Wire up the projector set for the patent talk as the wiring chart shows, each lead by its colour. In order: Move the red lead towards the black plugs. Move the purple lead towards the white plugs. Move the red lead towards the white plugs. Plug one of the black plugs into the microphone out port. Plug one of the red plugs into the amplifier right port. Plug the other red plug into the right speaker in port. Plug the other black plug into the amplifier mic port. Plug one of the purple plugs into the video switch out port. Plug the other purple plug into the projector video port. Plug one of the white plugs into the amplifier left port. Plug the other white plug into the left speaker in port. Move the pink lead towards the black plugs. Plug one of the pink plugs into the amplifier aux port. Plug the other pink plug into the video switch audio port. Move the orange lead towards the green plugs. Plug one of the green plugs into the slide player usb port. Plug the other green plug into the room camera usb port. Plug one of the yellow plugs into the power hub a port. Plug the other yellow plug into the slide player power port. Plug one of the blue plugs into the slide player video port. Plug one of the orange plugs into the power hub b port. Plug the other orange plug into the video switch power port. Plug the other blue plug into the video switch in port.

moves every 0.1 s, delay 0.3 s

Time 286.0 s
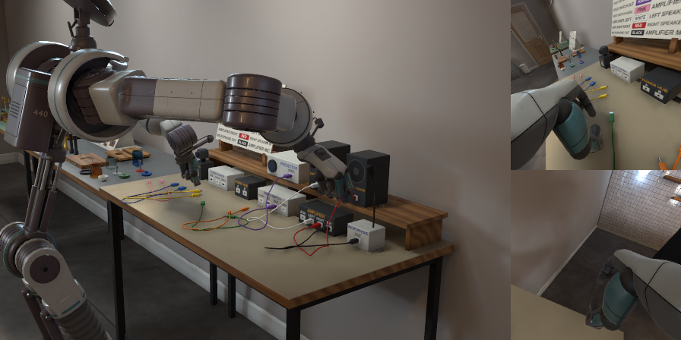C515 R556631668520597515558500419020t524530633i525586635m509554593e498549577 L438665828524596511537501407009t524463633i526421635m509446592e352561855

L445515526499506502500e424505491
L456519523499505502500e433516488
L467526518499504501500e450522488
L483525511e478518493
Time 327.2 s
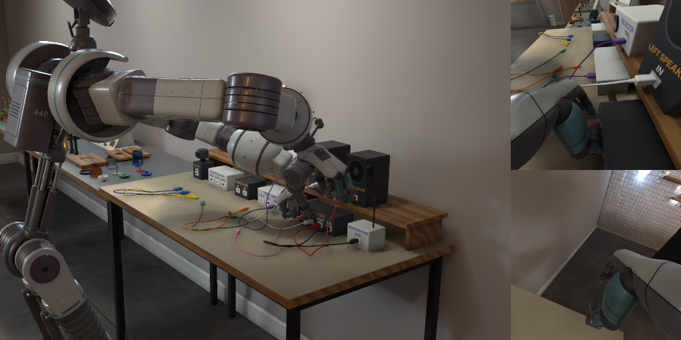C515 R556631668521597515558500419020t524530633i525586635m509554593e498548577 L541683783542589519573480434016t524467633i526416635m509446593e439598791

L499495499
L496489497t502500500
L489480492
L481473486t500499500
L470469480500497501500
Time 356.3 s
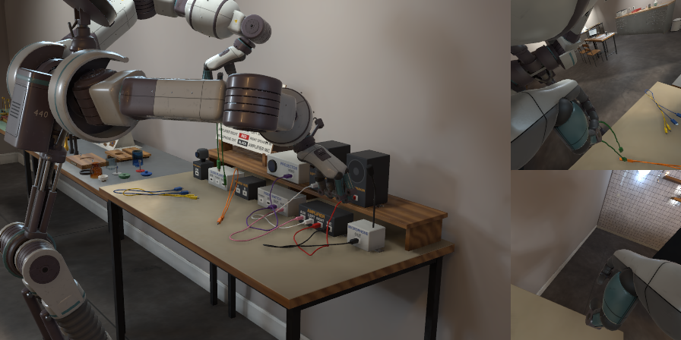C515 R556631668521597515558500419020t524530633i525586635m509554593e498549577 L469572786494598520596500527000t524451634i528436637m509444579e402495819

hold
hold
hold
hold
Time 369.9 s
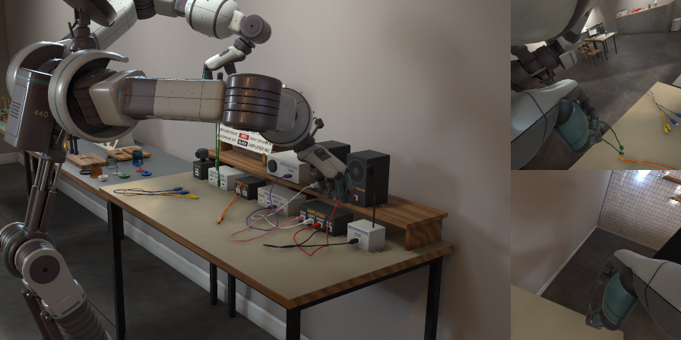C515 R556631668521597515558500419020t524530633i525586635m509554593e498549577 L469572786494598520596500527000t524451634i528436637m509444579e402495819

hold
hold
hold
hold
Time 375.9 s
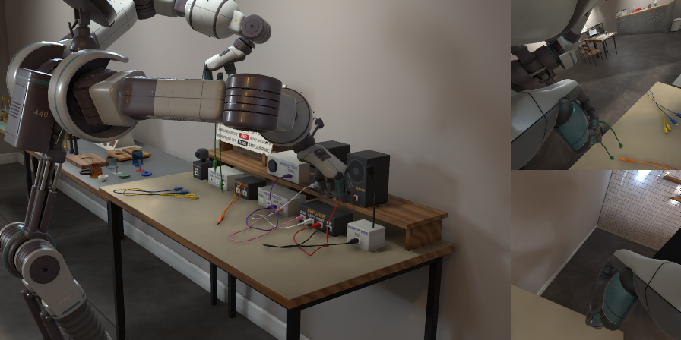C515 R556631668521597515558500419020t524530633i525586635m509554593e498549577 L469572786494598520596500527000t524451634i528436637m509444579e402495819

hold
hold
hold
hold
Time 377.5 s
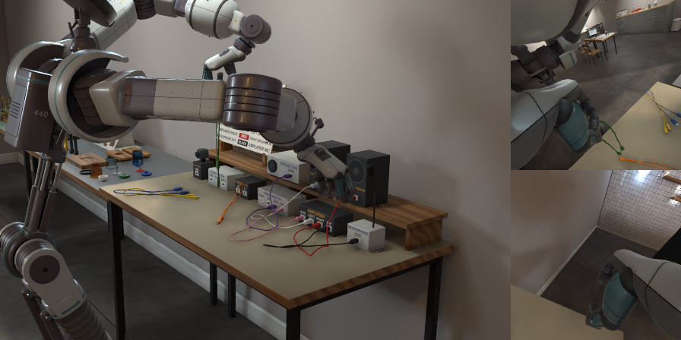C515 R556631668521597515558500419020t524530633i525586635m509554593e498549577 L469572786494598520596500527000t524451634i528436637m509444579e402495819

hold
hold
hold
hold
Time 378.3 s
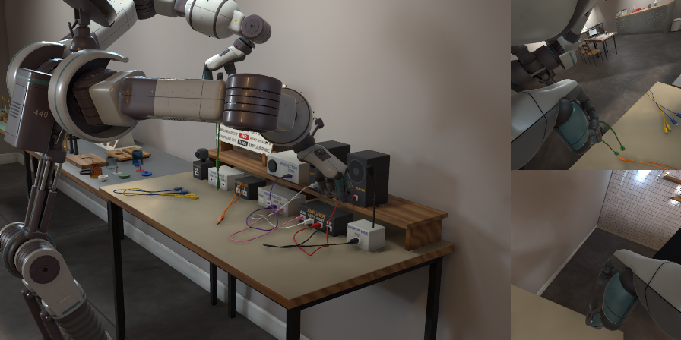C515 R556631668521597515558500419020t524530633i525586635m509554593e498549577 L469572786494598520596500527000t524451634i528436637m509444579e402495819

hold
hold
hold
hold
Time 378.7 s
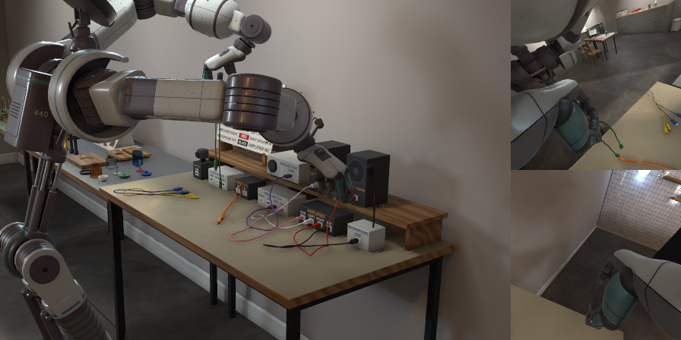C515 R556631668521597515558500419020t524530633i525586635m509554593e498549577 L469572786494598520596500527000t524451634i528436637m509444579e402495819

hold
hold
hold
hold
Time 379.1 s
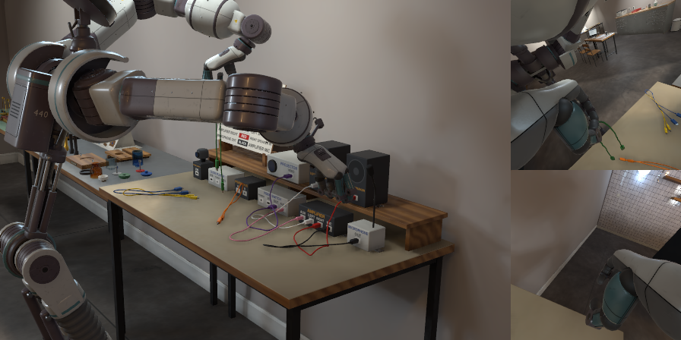C515 R556631668521597515558500419020t524530633i525586635m509554593e498549577 L469572786494598520596500527000t524451634i528436637m509444579e402495819

hold
hold
hold
hold
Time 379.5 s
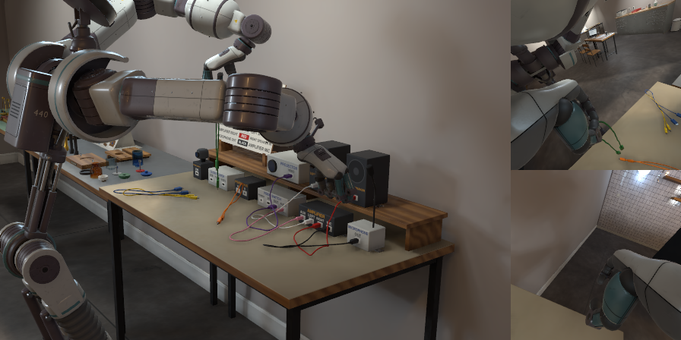C515 R556631668521597515558500419020t524530633i525586635m509554593e498549577 L469572786494598520596500527000t524451634i528436637m509444579e402495819

hold
hold
hold
hold
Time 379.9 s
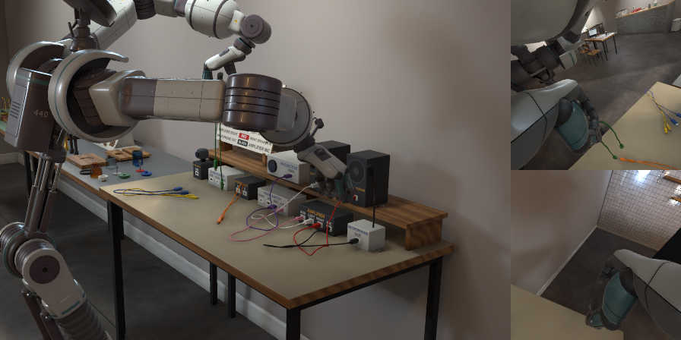C515 R556631668521597515558500419020t524530633i525586635m509554593e498549577 L469572786494598520596500527000t524451634i528436637m509444579e402495819

hold
hold
hold
hold
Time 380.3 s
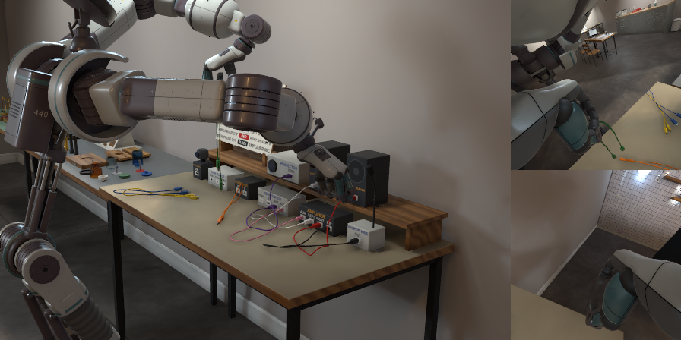C515 R556631668521597515558500419020t524530633i525586635m509554593e498549577 L469572786494598520596500527000t524451634i528436637m509444579e402495819

B500502500
B500504500
B500508500
B500512500
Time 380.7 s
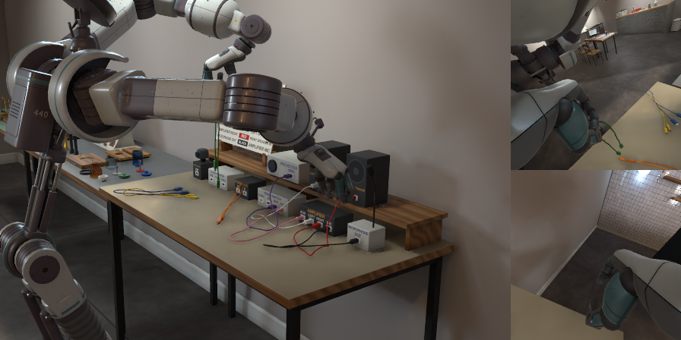C515 R556631668521597515558500419020t524530633i525586635m509554593e498549577 L469572786494598520596500527000t524451634i528436637m509444579e402495819

B500517500
B500520500
B500523500
Lt505473481i506526478 B500526500
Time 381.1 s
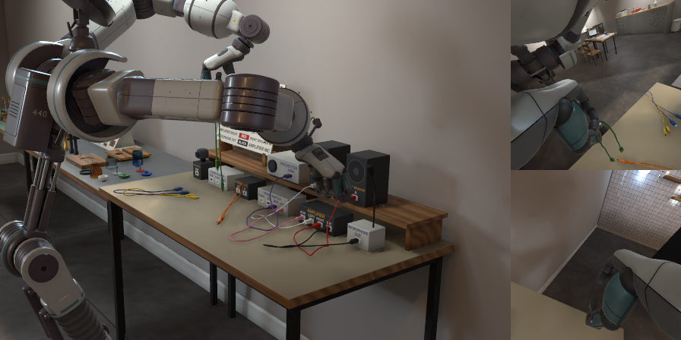C515 R553631672520597515558500419020t524530633i525586635m509554593e495549581 L466572789494598520596500527000t524451634i528436637m509444579e399495823

Lt504477484i505523481m500499498 B500530499
Lt503480488i504520485m500499497 B500532499
Lt503484490i504517488 B500534500
Lt502486492i503515490m500500499 B500536500
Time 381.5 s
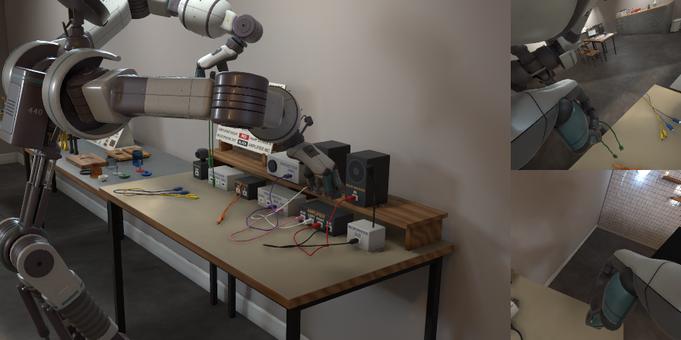C515 R547631680521597515558500419020t524530633i525586635m509554593e489549589 L460572797494598520596500527000t524451634i528436637m509444578e393495831

Lm500500501 B500539500
L500501500m500500502 B500540500
B500541500
B500542500
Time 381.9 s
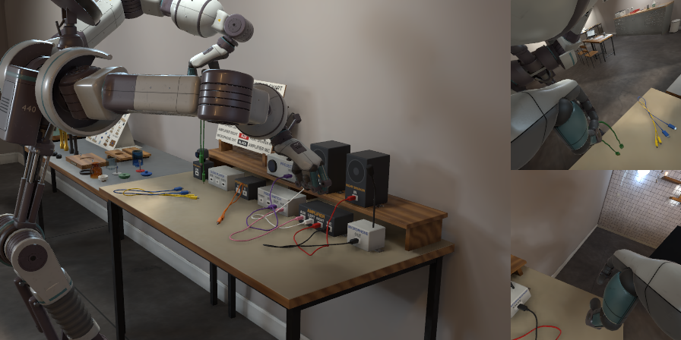C515 R539631691521597515558500419020t524530633i525586635m509554593e481549601 L452572809494598520596500527000t524451634i528436637m509444576e385495843

B500543499
B499542500
B499542500
Lm500501501 B500541500
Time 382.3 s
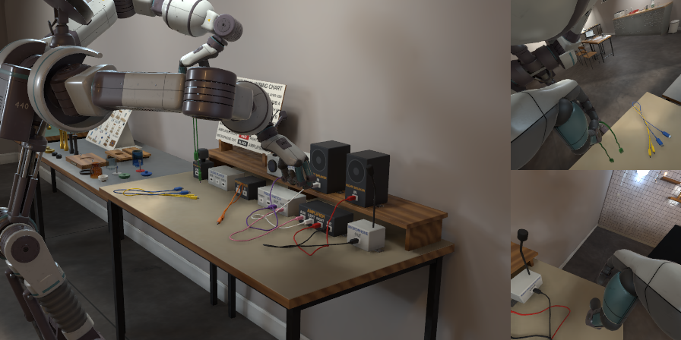C515 R529631705521597515558500419020t524530633i525586635m509554593e471549614 L442572823494598520596500527000t524451634i528436637m509443578e375495856

B500541499
B500539499
L501500500 B500538500
B500536500
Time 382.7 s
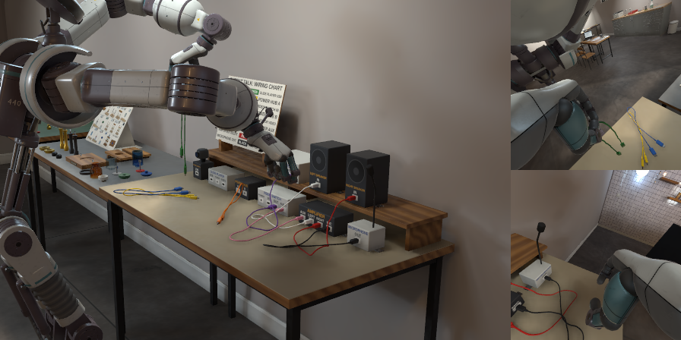C515 R519630718521597515558500418020t524530633i525586635m509554593e461549627 L432572836495598520596500526000t524451634i528436637m509444578e366495870

B500534500
B500531500
B500528500
B500525500
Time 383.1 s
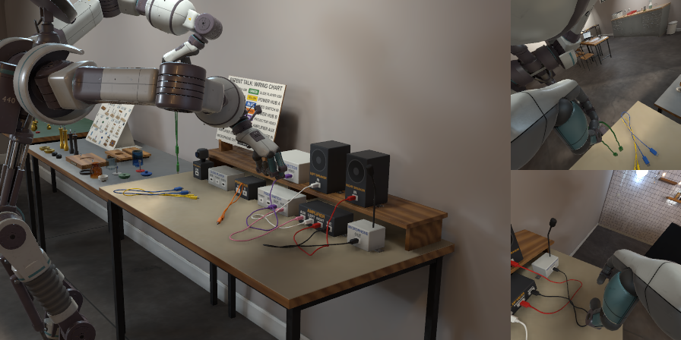C515 R511631730521597515558500418020t524530633i525586635m509554593e452549639 L424572848495598520596500526000t524451634i528436637m509444579e357495882

B500521500
B500518500
B500514500
B500511500
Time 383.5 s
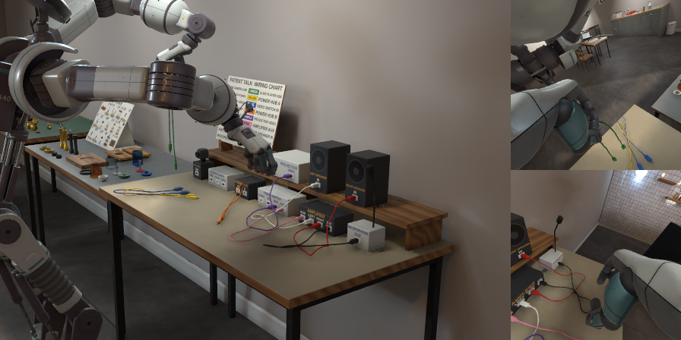C515 R505631739521597515558500418020t524530633i525586635m509554593e446549648 L418572857495598520596500526000t524451634i528436637m509444579e351495890

B500507500
hold
hold
hold
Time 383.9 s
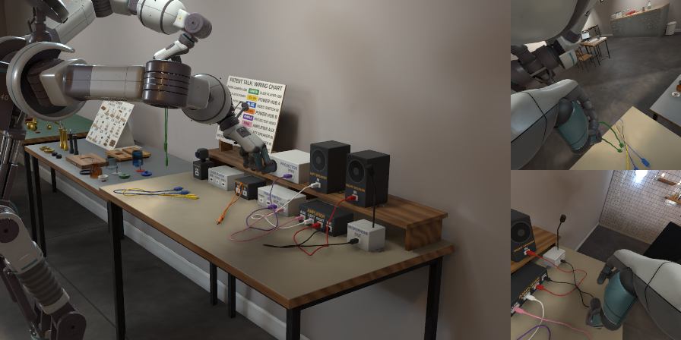C515 R502630743521597515558500418020t524530633i525586635m509554593e444549651 L415572860495598520596500526000t524451634i528436637m509444579e348495894

hold
hold
hold
hold
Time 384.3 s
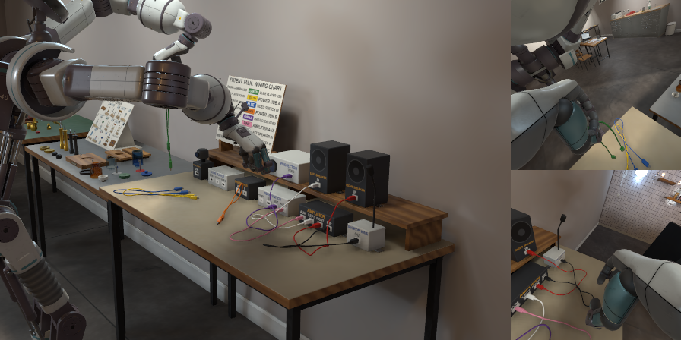C515 R502631742521597515558500418020t524530633i525586635m509554593e444549651 L416572860495598520596500526000t524451634i528436637m509444579e348495894

hold
hold
hold
hold
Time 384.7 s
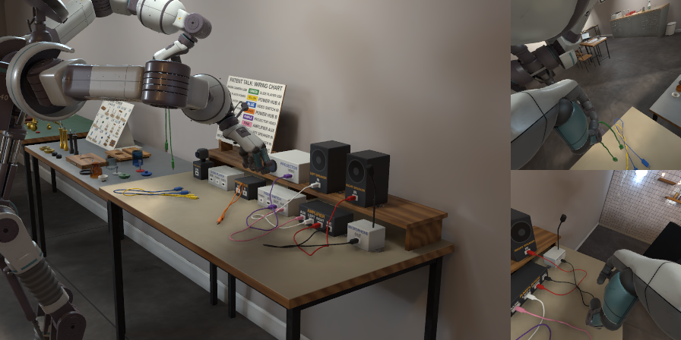C515 R502631743521597515558500418020t524530633i525586635m509554593e443549651 L415572860495598520596500526000t524451634i528436637m509444579e348495894

hold
hold
hold
hold
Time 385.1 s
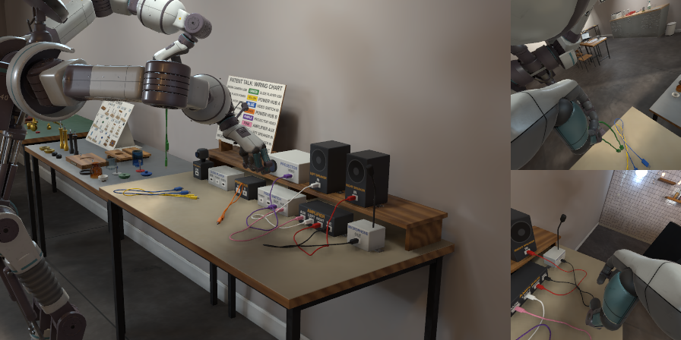C515 R502631742521597515558500418020t524530633i525586635m509554593e443549651 L415572860495598520596500526000t524451634i528436637m509444579e348495894

L499501505
L498502512
L496504525
L494505537
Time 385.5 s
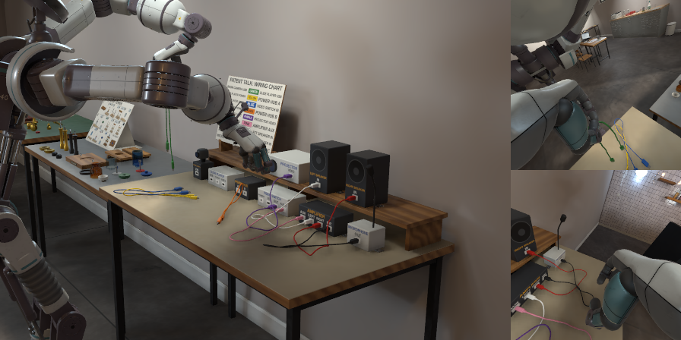C515 R502631742521597515558500418020t524530633i525586635m509554593e443549651 L415572861495598520596500526000t524451634i528436637m509444579e348495894

L491507550e481510519
L490508558e478510520
L489508562e477511520
L490507563t503483490i504517488e478509517
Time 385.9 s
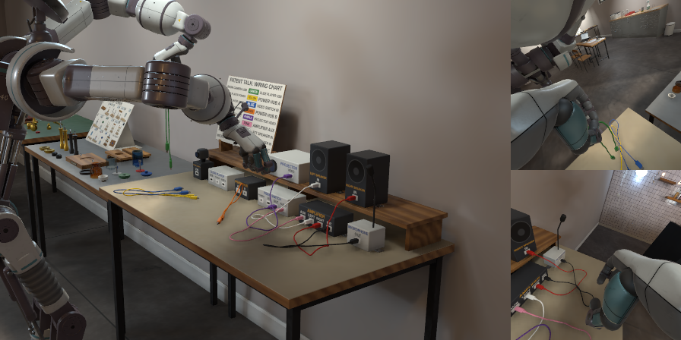C515 R502631742521597515558500418020t524530633i525586635m509554593e443549651 L413574874494598520596500526000t524451634i528436637m509444579e343498900

L489511562500499500500t503480488i504520485
L490510562t504478486i505522483
L489514560t505475484i506524481
L487523555t505473481i506526478e488515513
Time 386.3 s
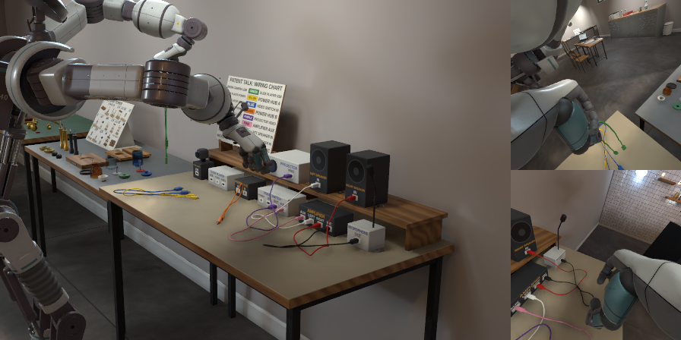C515 R502631742521597515558500418020t524530633i525586635m509554593e444549652 L409578899494598519596500527000t524451634i528436637m509444579e334503908

L485539539t505472480i506527477
L484551521i507527477
L484559503502500500500
L485561494e497523510
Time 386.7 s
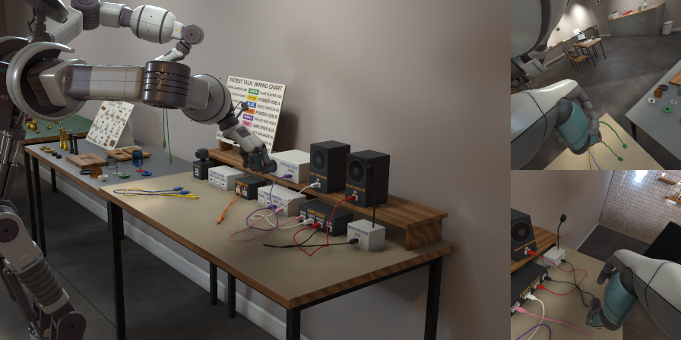C515 R502631742521597515558500418020t524530633i525586635m509554593e443549651 L404587920494598519596501528000t524451634i528436637m509444579e328510914

L484560489e499521508
L482560488500499500500e497524509
L479559487e495524509
L476557486e493524509
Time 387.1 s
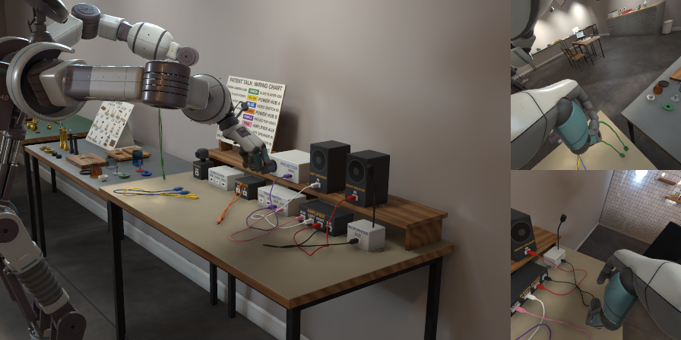C515 R502631742521597515558500418020t524530633i525586635m509554593e443549651 L398611920494598520596500528000t524451634i528436637m509444579e327520918

L473554484e490522509
L470554482e489527510
L469553481e483537513
L469552481500499500500
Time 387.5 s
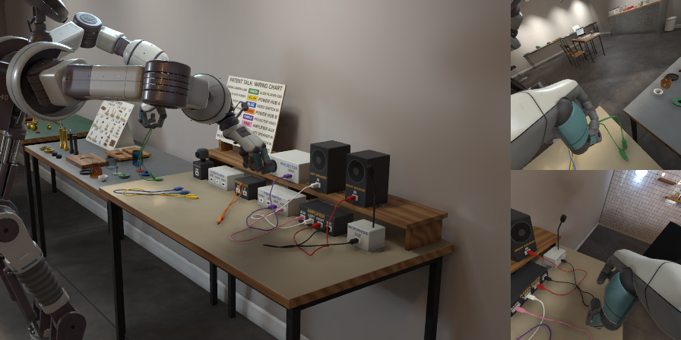C515 R502631743521597515558500418020t524530633i525586635m509554593e443548652 L388634915494598520596500529000t524451634i528436637m509444579e325529922

L468552480t505473481i506526478e481543511
L466549480t504477485i505523482m500499499e480539509
L463547478499499499500t504478486i505522483e477539508
L461545477t503482489i504519486e476539506
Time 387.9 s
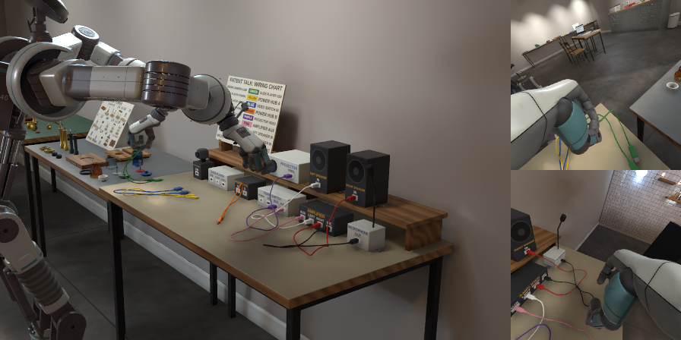C515 R502631742521597515558500418020t524530633i525586635m509554593e443549651 L376655907493598521596500529000t524451634i528436637m509444579e319544926

L460543476t503483490i504517488m500500499e479535504
L461542476t502486492i503515490e481529503
L465537478t503484491i504516489m500501500e482531501
L471530482t503482489i504519486m500500501e482530500
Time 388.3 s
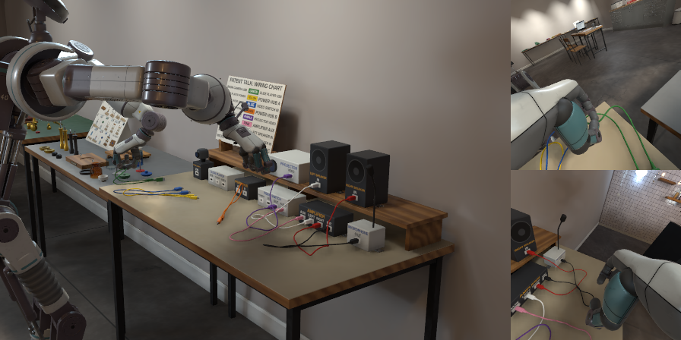C515 R502631742521597515558500418020t524530633i525586635m509554593e443549651 L361674898494598520595500530000t524451634i528436637m509444578e310559929

L479520488500499500500t503484490i504516488e486520500
L487513492t502486491i503515489
L494506497
Lt502486492
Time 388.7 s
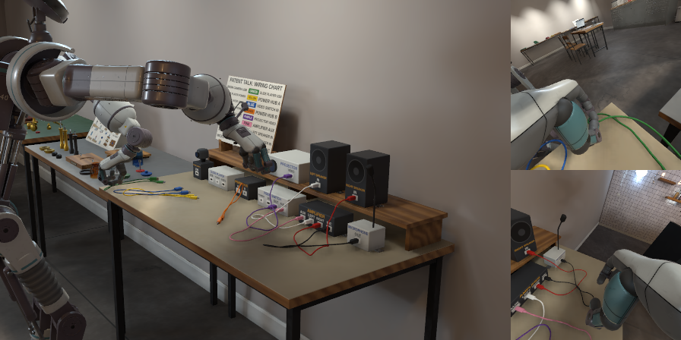C515 R502631742521597515558500418020t524530633i525586635m509554593e443549651 L349687891494598520595500530000t524451634i528436637m509444578e304570929

L500500500
hold
hold
hold
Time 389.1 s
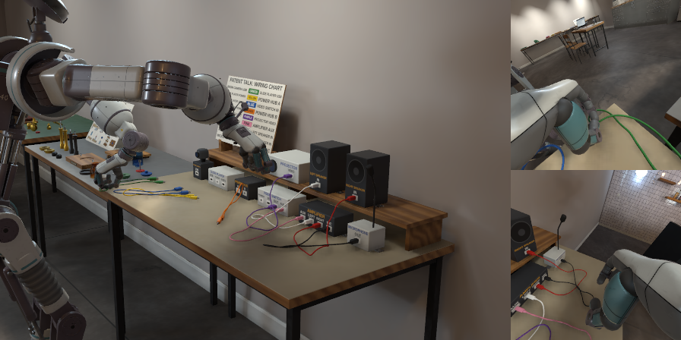C515 R502631742521597515558500418020t524530633i525586635m509554593e443549651 L347688890494598520595500531000t525451634i529436637m509444578e303571929

hold
L501499500
hold
L500499500
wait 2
